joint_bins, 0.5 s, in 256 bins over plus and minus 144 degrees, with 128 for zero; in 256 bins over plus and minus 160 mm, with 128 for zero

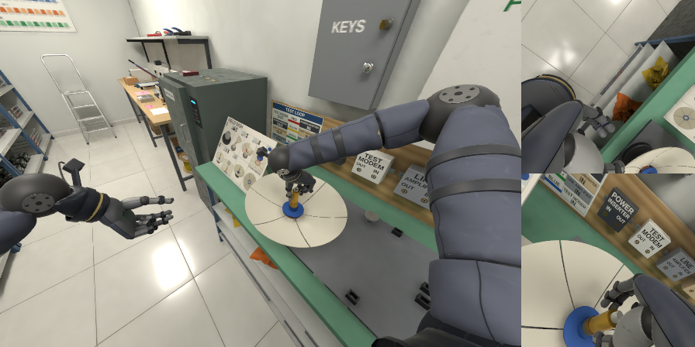R joints -60 143 47 109 78 -86 134, 526 -276 1033, 0 0 -100, 39 -92 0, 34, tips 15 22 124, 24 71 125, 6 71 126, -10 40 66, -21 39 59. L joints 63 56 -52 117 -90 75 -25, 507 122 1111, 24 -92 -31, -6 -33 94, 41, tips 15 -19 125, 23 -75 126, 7 -75 125, -10 -40 66, -21 -39 60. Torso joints 745. Base. Camera 134 -25 1470, 76 -24 -61, -30 -95 0

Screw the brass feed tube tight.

137 113 119 136 114 158 83 90 128 128 128 128 128 128 128 128 128 128 128 128 128 128 128 128 128 128 128 128 128 128 110 128 128 128 128 128 128 128 128 128 128 128 128 128 128 128 128 128 128 128
